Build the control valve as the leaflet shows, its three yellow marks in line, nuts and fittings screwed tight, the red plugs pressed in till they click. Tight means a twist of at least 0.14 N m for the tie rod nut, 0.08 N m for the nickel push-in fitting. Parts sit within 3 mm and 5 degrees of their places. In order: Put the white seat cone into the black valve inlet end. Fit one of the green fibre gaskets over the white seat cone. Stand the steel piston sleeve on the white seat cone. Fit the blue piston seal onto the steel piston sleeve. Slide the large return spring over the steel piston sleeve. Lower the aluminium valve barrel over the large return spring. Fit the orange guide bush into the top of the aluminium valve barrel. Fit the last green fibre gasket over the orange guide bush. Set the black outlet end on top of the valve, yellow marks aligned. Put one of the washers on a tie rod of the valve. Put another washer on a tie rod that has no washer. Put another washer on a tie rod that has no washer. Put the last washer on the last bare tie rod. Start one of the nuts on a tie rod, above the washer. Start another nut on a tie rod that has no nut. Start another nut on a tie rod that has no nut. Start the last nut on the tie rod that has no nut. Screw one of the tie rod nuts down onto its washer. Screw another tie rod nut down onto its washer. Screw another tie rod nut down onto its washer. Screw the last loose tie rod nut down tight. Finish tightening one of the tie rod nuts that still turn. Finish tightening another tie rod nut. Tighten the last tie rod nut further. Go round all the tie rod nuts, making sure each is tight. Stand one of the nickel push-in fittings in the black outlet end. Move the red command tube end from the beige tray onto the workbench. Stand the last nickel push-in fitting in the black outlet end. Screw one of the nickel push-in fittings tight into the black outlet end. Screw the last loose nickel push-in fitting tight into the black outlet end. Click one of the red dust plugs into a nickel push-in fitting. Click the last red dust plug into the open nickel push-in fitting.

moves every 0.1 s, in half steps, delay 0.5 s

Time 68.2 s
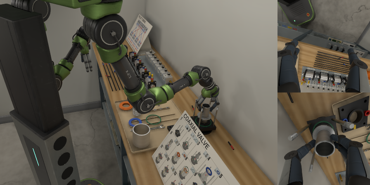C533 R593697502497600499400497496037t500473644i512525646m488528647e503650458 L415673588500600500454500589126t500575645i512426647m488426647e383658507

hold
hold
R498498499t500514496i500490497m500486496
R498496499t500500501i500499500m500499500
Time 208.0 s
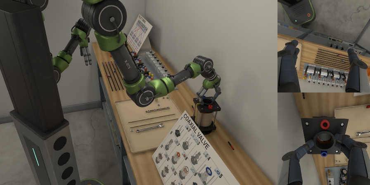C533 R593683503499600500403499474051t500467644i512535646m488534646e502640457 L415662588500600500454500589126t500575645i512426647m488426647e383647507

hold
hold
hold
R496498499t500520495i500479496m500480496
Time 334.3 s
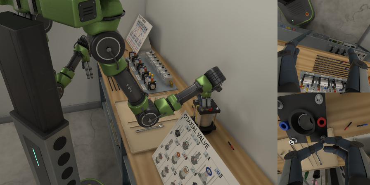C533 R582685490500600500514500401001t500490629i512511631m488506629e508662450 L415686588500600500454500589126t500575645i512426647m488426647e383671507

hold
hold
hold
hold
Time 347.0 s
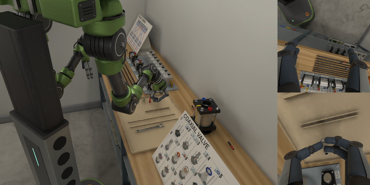C533 R533719555500600500401500485002t500490629i512510631m488506629e483664472 L414686588500600500454500589126t500575645i512426647m488426647e383671507

R532400443550580491500
R539436442555586495500
R544468439558592500500
R546486438561594503500
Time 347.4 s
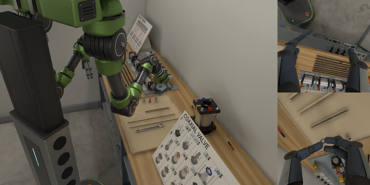C533 R536700550506599511401505511002t500490629i512510631m488506629e482666468 L414686588500600500454500589126t500575645i512426647m488426647e383671507

R547496436564592506500
R547500436565590509500
R547500436565588515500
R546500438563586519500
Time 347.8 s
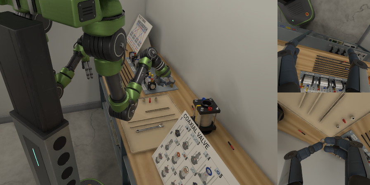C533 R540682542520593531413502550002t500490629i512510631m488506629e481667462 L414686588500600500454500589126t500575645i512426647m488426647e383671507

R548500439562582523500
R548500439563580525500
R550500440562578529500
R549500441560576533500
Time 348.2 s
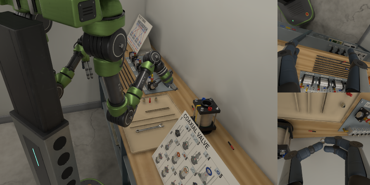C533 R548681534538580546447477582002t500490629i512510631m488506629e479669455 L415686588500600500454500589126t500575645i512426647m488426647e383671507

R552500445560574533500
R555500450560572535500
R558500453559572537500
R560500454558572539500
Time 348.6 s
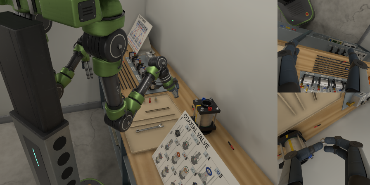C533 R556681525552568552489445583002t500490629i512510631m488506629e478670449 L415686588500600500454500589126t500575645i512426647m488426647e383671507

R562498455557572542500
R563498457554572545500
R563496457552572551500
R563498457548572554500
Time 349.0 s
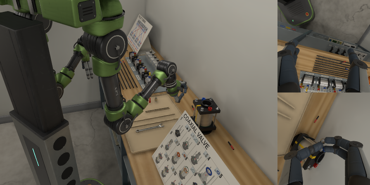C533 R564681516561561550530423557002t500490629i512510631m488506629e478670446 L415686588500600500454500589126t500575645i512426647m488426647e383671507

R565496458546574555500
R562496459541574556500
R554496464534568553500
R543496469525558548500
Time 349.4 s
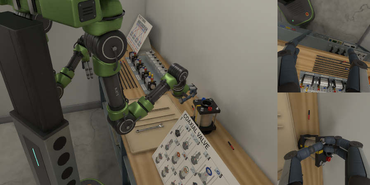C533 R573681510566560545558421520002t500490629i512510631m488506629e482670446 L415686588500600500454500589126t500575645i512426647m488426647e383671507

R537496475518550543500
R534496478513546541500
R535494481508544541500
R534496483505544544500
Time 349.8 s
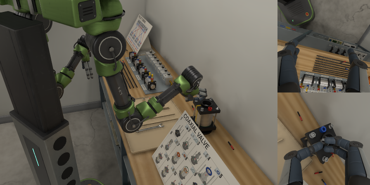C533 R584681503563570535578445470002t500490629i512510631m488506629e491668448 L415686588500600500454500589126t500575645i512426647m488426647e383671507

R536494483502546548500
R535496485499548549500
R535496485495546549500
R535498487493544548500
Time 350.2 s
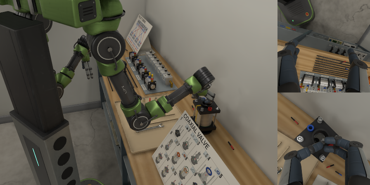C533 R591681499553581526575470441002t500490629i512510631m488506629e500666449 L415686588500600500454500589126t500575645i512426647m488426647e383671507

R535498487489544547500
R532500488487544546500
R529506490487540540500
R522514491490532533500
